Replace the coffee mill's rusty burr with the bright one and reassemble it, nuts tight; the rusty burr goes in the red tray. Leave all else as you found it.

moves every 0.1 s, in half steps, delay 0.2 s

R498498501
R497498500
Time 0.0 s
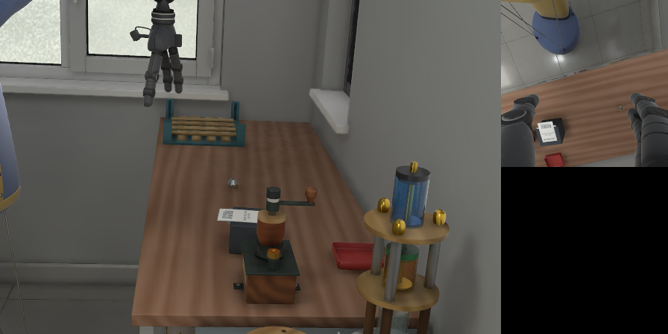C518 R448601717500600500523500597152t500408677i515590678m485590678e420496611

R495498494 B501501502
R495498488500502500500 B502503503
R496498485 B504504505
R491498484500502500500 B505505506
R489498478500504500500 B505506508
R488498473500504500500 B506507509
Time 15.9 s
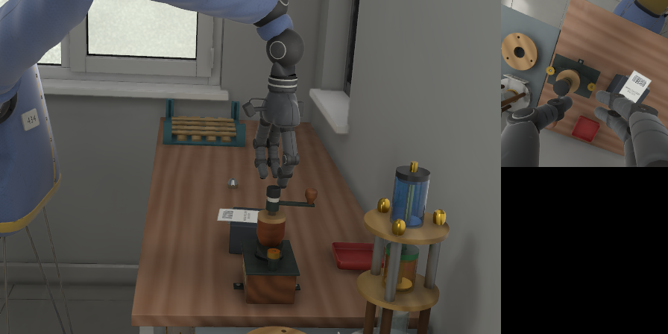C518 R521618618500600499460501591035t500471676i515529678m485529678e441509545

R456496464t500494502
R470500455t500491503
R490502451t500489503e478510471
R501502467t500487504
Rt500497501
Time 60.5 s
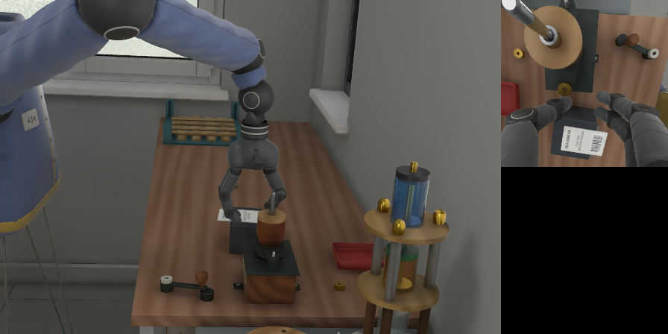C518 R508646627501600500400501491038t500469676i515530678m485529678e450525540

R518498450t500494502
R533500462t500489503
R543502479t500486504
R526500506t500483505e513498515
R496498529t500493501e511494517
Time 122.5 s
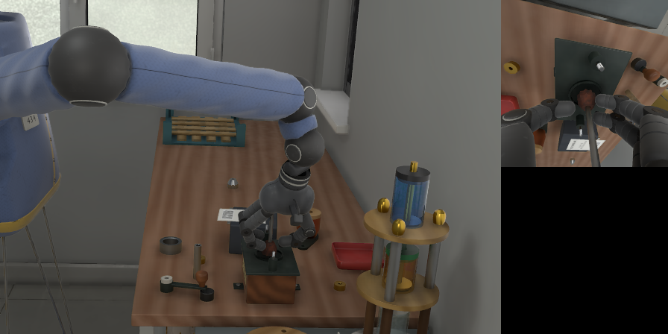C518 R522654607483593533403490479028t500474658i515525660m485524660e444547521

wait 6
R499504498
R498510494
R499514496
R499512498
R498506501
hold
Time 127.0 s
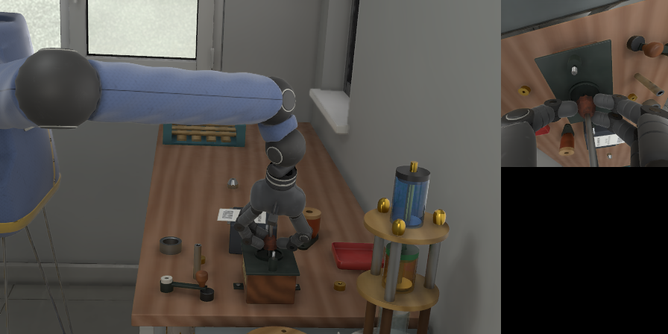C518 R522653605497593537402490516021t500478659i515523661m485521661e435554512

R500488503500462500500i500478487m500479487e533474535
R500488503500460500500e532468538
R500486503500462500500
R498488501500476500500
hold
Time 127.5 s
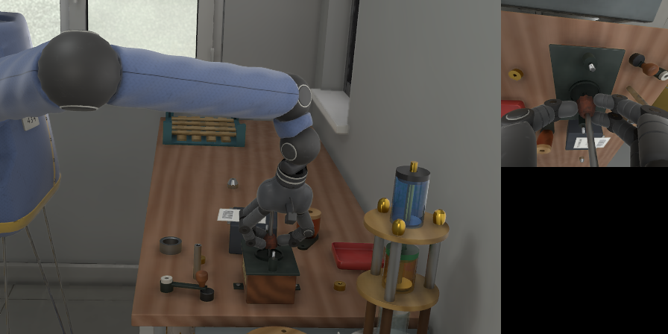C518 R522652606484593534402490482021t500478659i515523661m485521661e442547520

hold
Rt500516490i500483491m500484491
R500494500t500506497i500494497m500494497
Rt500499500i500501500m500501500
R498496501t500497500i500502500m500502500
Rt500496500i500504500m500504500
hold
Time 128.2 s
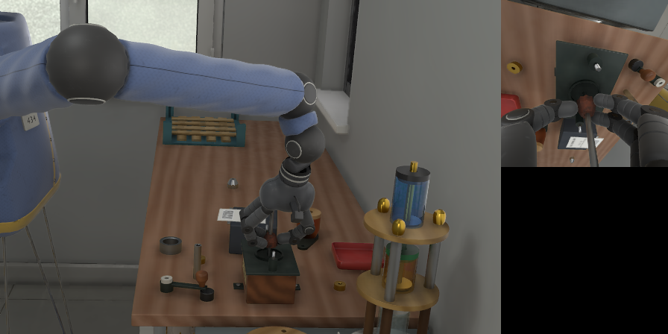C518 R522651606483593533403490478022t500478658i515524661m485522662e443546521

Rt500498500i500501500m500503500
Ri500499499m500501499
Ri500498499
hold
Rm500499499
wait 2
Rt500492508i500507507m500508507
Rt500475517i500527517m500528517
Rt500450520i500550519m500551519
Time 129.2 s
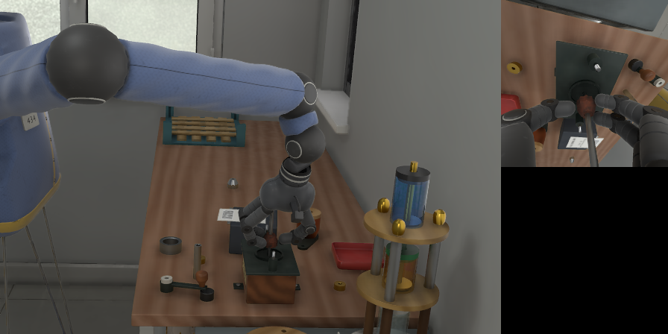C518 R522652605483593533403490478028t500474659i515525661m485525660e443546521

Rt500445511i500556510m500556510
Rt500463502
Rt500479496i500519497m500519497
Ri500506498
hold
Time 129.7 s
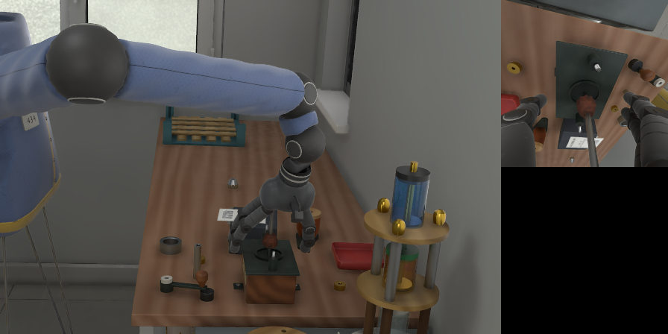C518 R522652605483593533403490478150t500414679i515587679m485587679e443546521

R498494501t500504500i500497500m500496500
R498488501t500513500i500488500m500488500
R498484501497500500500m500488500
R497486503493500498500t500510499i500490499m500489499
R498490504490498495500t500507500i500490500m500489500
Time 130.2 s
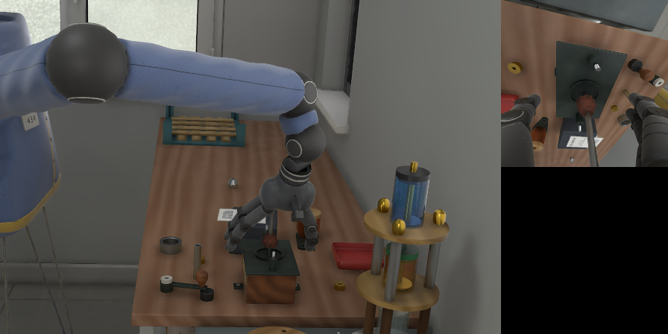C518 R522650605483593533403490478142t500417677i515582679m485581679e443545521

R498492504485498492500t500506500i500489500m500488500
R498496504478498490500t500506500i500488500m500488500
R498498504474496488500t500506500i500489500m500488500
R497498503471496488500t500507500i500489500m500488500
R498496504474498488500t500508500i500488500m500488500
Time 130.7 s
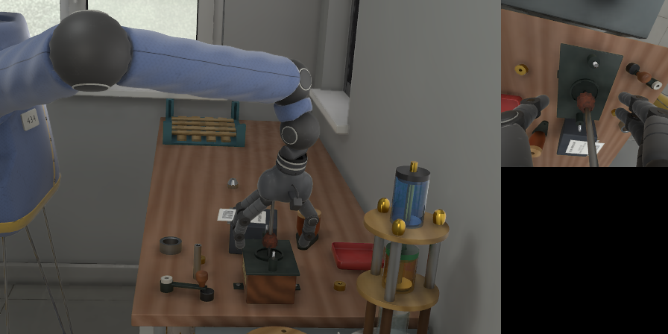C518 R522649605489598519403494478114t500428677i515566678m485564678e445539526

R495498504479498491500t500509500i500489500m500488500
R497498503485498494500t500509500i500488500m500488500
R498498501490500498500t500509500i500488500m500488500
R498496501496500498500t500509500i500488500m500488500
Rt500509500i500488500m500488500
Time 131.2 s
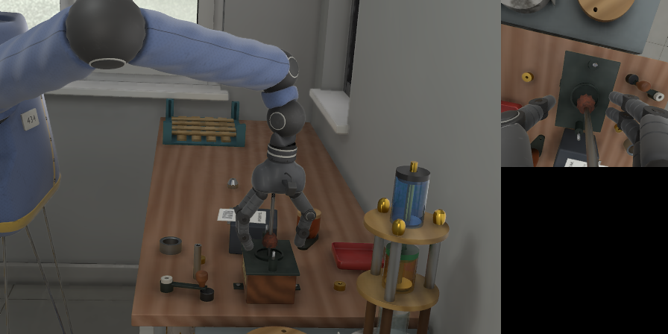C518 R522650605497600500403497477085t500440677i515549678m485546678e449534533

Rt500510500i500488500m500488500
Rt500512500i500488500m500495500
Rt500512500i500494500m500495500
Rt500512500i500496500m500497500
Rt500512500i500498500
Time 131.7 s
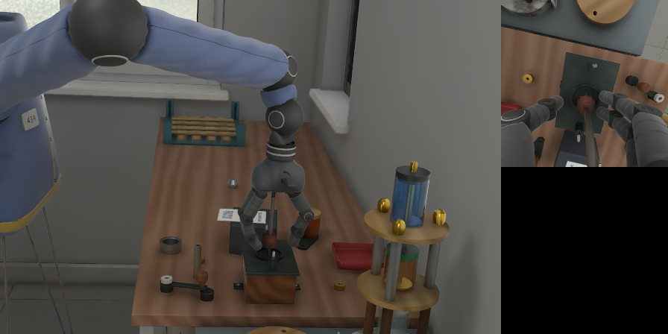C518 R522649605498600499403498477053t500455677i515531678m485532678e449534533

Rt500506499i500493499m500494499
Rt500502500i500499500m500499500
Rt500506499i500497499m500496499
Rt500503500i500502500m500502500
Rt500501500i500499500m500499500
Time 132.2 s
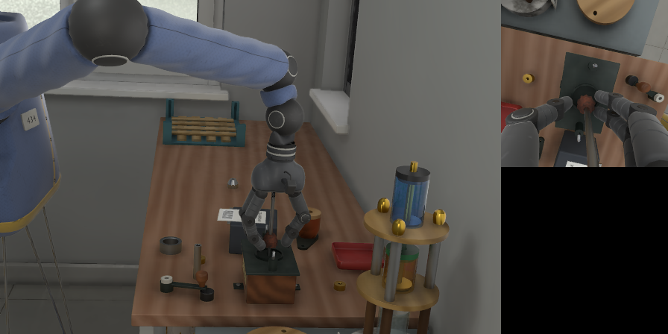C518 R522649605498600499403498477037t500467677i515527678m485527678e449534533

Rt500507500i500491500m500491500
Rt500511500i500489500m500489500
Rt500512500i500488500m500489500
Rt500503499i500498499m500498499
Rt500515493i500487494m500487494
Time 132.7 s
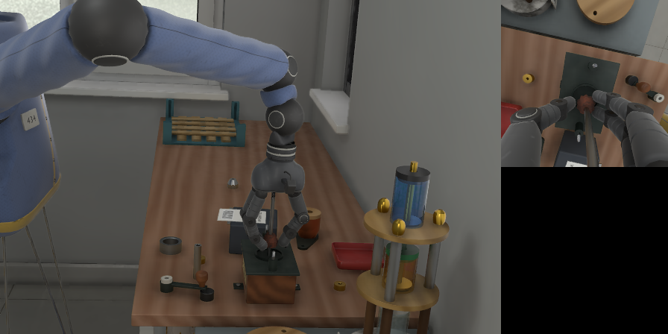C518 R522649605498600499403498477023t500476677i515521679m485522679e449534533

Rt500529485i500477489m500476489
Rt500536480i500470486m500469486
Ri500472487
Rt500530485i500475489m500473489
Rt500525489i500479492m500477491
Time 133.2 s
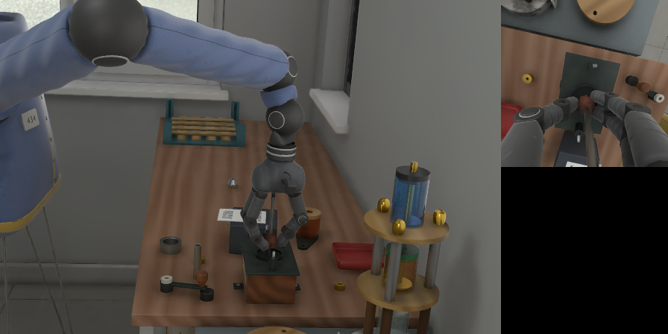C518 R522650605498600499403498477019t500479675i515519677m485522678e449534533

hold
hold
R498484504e498490504
R498470504
R498442504499498498500t500529486i500476490m500474489
R500416503500496500500t500532483i500473487m500471487
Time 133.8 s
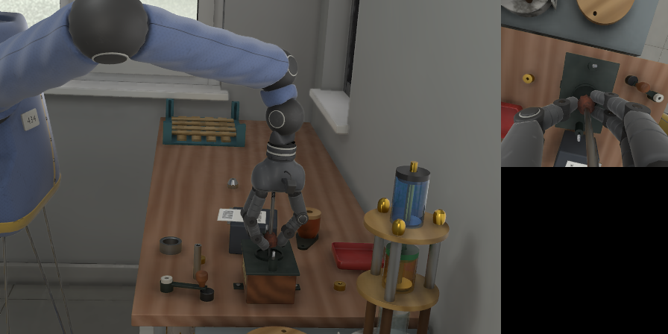C518 R522648605498600499403497477020t500478676i515519678m485522678e448532533

R500394503500496500500t500536481i500471486m500468486
R500376503500496500500t500535481e476448515
R500376506500496500500e471430527
R501388507500496500500m500468485e465408545
R510416512498494501500e477416556
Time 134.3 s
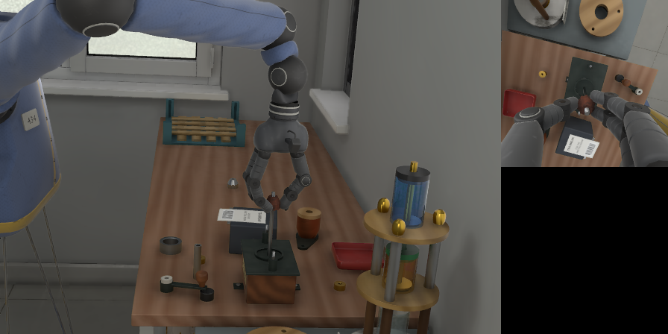C518 R522623605498600499404498473019t500479676i515519678m485522678e441518536

R522450520498492501500e503452553
R540510529498488501500e533494545
R555544537500484500500e553514547
R561554548500482500500
R564554554499482498500e570542548
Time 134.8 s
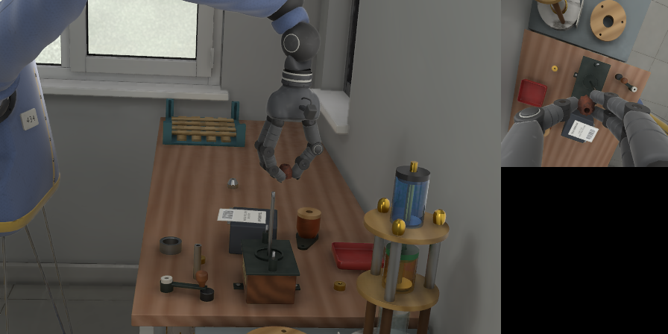C518 R531616611497600498407497464019t500479675i515519677m485522678e444507551

R563558556500482497500
R565558555500480497500
R567558554500480497500
R567560554500480497500
R567560554500480497500
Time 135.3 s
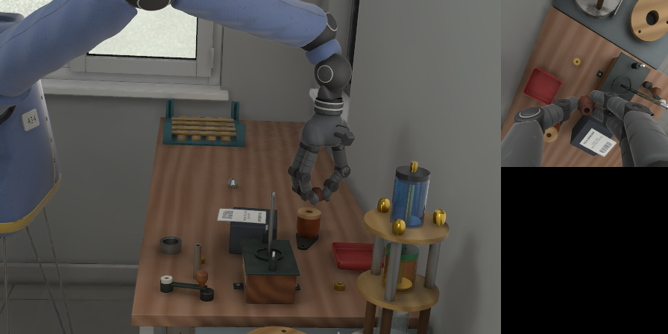C518 R549633626497600498415497447019t500479675i515519677m485522678e463517568

R568558555500480497500
R566558557500480497500e563570565
R564558554500482497500e560574565
R557560546500482497500
R545554538500484497500
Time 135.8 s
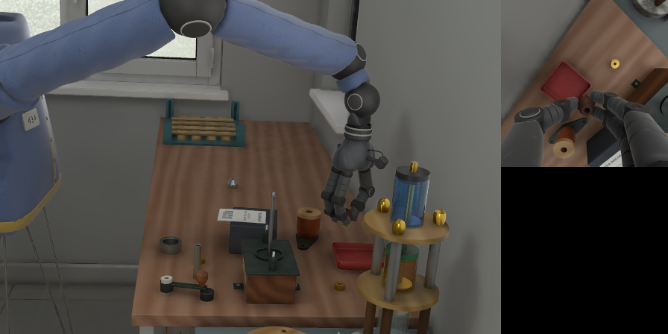C518 R569650640498600497426497432019t500479675i515519677m485522678e479532588

R524542522499488498500
R508528509e516538510
R500512503500498497500e510530494
R497502500e505516496
hold
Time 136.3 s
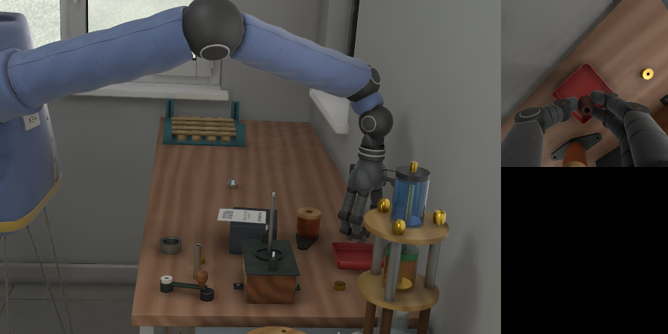C518 R576661646499600497433497426019t500479675i515519677m485522678e485541595

hold
hold
hold
hold
hold
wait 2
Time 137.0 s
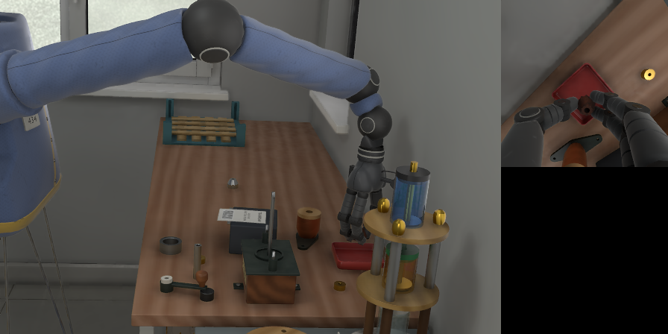C518 R575661646499600497433497426019t500479675i515519677m485522678e484541595

hold
R497504503m500467485
R497514505
R498528507
R498538507500498500500
R497534505
R497524503
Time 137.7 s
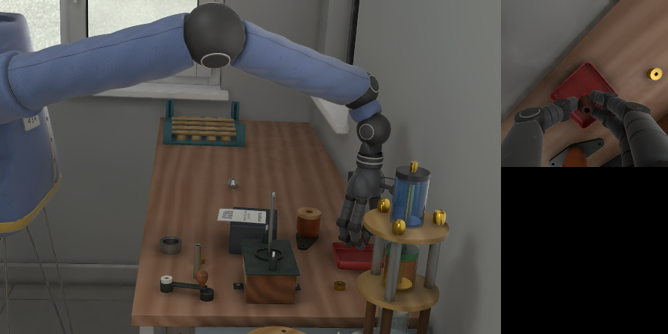C518 R575667647499600497433497425019t500479675i515519677m485522678e486545595

R498516501
R498510501e509528498
R497504503
hold
hold
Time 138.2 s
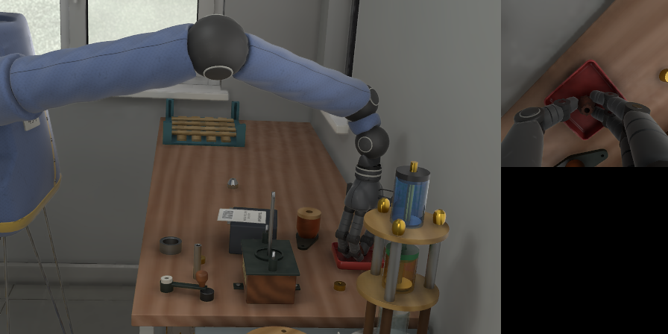C518 R575672647499600497434497425019t500479675i515519677m485522678e487550594

R498498501t500518492i500485494m500482493
Rt500499500i500499500m500499500
Rt500499500i500501500m500501500
Rt500498500i500503500m500503500
Rt500497500i500503500m500503500
R498496501t500492500i500509499m500507499
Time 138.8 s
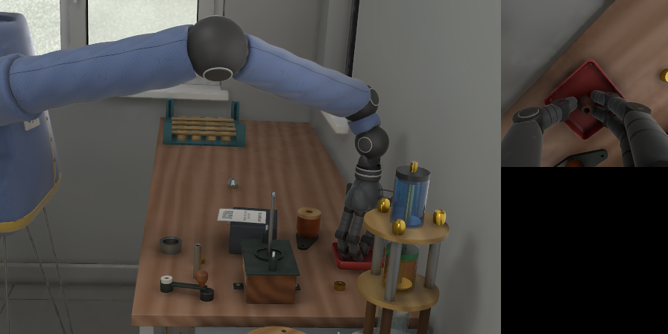C518 R575672647499600497434497425023t500477676i515521678m485524679e487550594

R497488503t500490501i500510500m500507500
R497474503500502500500t500491501i500508500m500505500
R497450503500506500500t500497501i500503501m500501500
R497430505500508500500
R487420519499510498500t500502500
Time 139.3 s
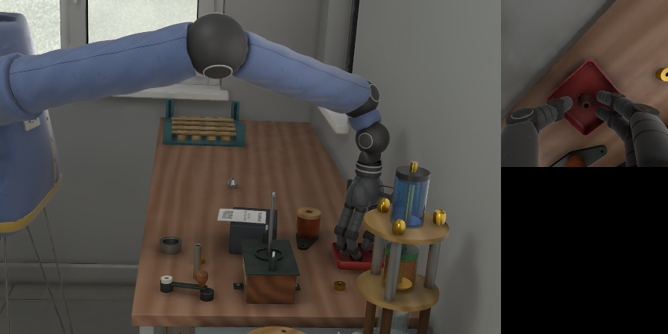C518 R575667647499600498432497427042t500466676i515531678m485531678e486547594

R474424538500512500500
R460448558500514500500t500501500
R448474575500516500500
R442492583500514500500
R440496587500514500500e505498527
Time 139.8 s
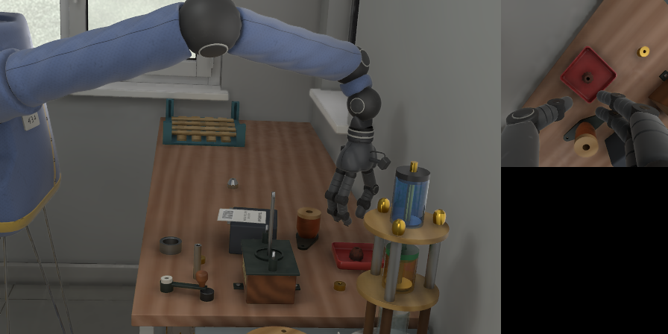C518 R567651659499600498423498436040t500468676i515531678m485531678e483538595

R439498589500514500500
R439498589500514500500
R439500586501516502500e501486544
R439500586501516502500e500482550
R439498589500514500500e505498543
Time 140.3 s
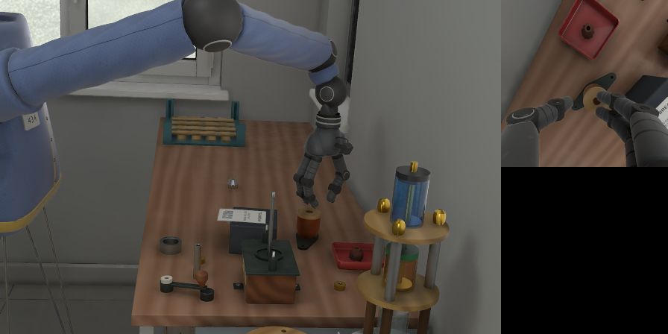C518 R551652683500600498415499447040t500468677i515531678m485531678e483535603

R439502589500514500500e508510540
R439502586501514502500e508512543
R440500587501514502500
R440498587502516499500e506508550
R440498587502514499500e495486562
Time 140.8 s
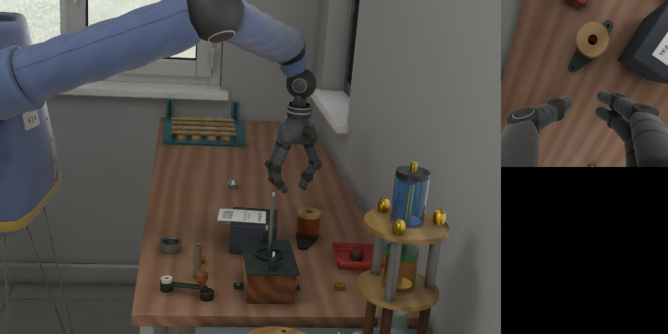C518 R534652707499600498409499460040t500468677i515531678m485531678e485535616

R437498587500514500500e492484567
R437498587500514500500e499502564
R440500587501514502500e502514558
R442502586503514500500e502516561
R439502586502516499500
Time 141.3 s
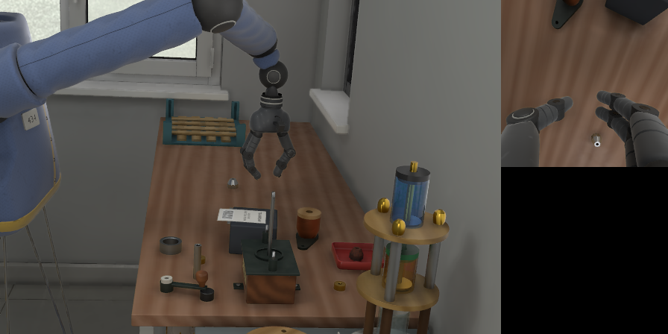C518 R517652731500600498404499473040t500468677i515531678m485531678e483533633

R439500586500516500500
R439502586500514500500
R445506581502514499500
R456522563502514499500
R470538541500512500500
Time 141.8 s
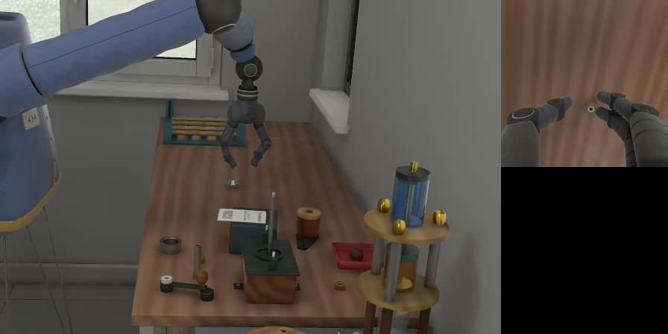C518 R501654754500600499401500488040t500468677i515531678m485531678e482537652

R483538520501508502500
R494528505503504500500
R497514500502502499500
hold
hold
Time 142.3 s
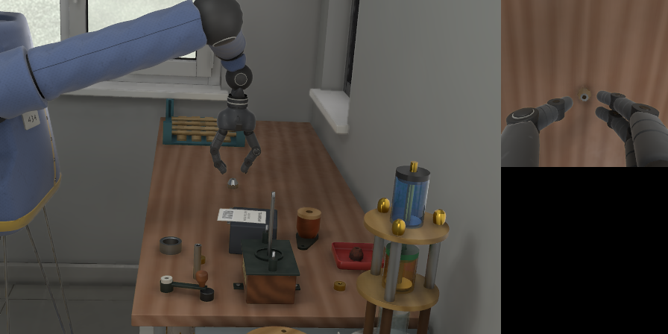C518 R497662760500600499400500495040t500468677i515531678m485531678e483544657

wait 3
R499498498
hold
R500498500
R500498500
hold
